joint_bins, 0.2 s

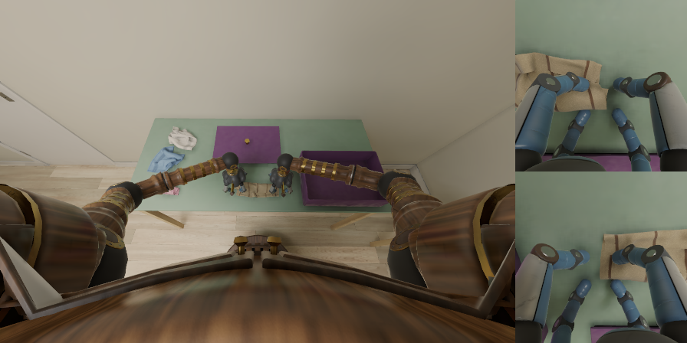R joints 50 51 -119 100 45 -74 22, 509 -131 819, 0 0 -100, 71 70 0, 57, tips 0 -39 178, 37 0 177, 0 38 177, -38 0 177. L joints 53 46 -115 99 42 -79 16, 515 129 819, -1 0 -100, -71 71 1, 61, tips 0 40 179, 40 0 179, 0 -40 179, -41 0 179. Torso joints 561. Base. Head 0 62. Camera 101 0 1786, 47 0 -89, 0 -100 0

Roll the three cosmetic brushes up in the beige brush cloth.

127 128 129 128 128 128 128 69 128 130 129 126 128 129 128 126 129 129 128 129 128 128 128 128 128 128 129 70 128 126 128 126 128 128 128 129 128 130 128 128 128 128 128 128 128 128
